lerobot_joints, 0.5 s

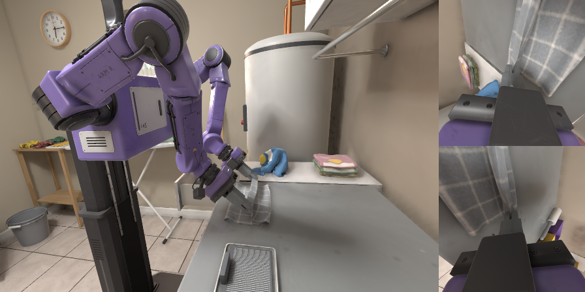R joints 118 10 31 130 -129 -77 78, 455 -115 905, 74 -2 -68, 68 -1 74, 3. L joints 123 -2 27 127 -130 -67 84, 464 96 906, 74 -1 -68, -68 2 -74, 3. Torso joints 806. Base. Camera 508 -629 1222, -22 94 -25, 98 21 -6
{"right_j1.pos": 117.7, "right_j2.pos": 10.4, "right_j3.pos": 30.7, "right_j4.pos": 129.9, "right_j5.pos": -129.1, "right_j6.pos": -76.7, "right_j7.pos": 78.1, "right_grip.pos": 3, "left_j1.pos": 123.4, "left_j2.pos": -2.0, "left_j3.pos": 27.3, "left_j4.pos": 127.5, "left_j5.pos": -130.1, "left_j6.pos": -67.4, "left_j7.pos": 84.0, "left_grip.pos": 3, "t1.pos": 806.2, "forward.pos": 0.0, "left.pos": 0.0, "turn_left.pos": 0.0}

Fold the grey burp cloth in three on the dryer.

{"right_j1.pos": 116.7, "right_j2.pos": 9.9, "right_j3.pos": 30.6, "right_j4.pos": 130.1, "right_j5.pos": -129.2, "right_j6.pos": -78.9, "right_j7.pos": 80.0, "right_grip.pos": 4, "left_j1.pos": 122.5, "left_j2.pos": -2.6, "left_j3.pos": 27.3, "left_j4.pos": 127.7, "left_j5.pos": -129.8, "left_j6.pos": -69.6, "left_j7.pos": 85.6, "left_grip.pos": 5, "t1.pos": 806.2, "forward.pos": 0.0, "left.pos": 0.0, "turn_left.pos": 0.0}
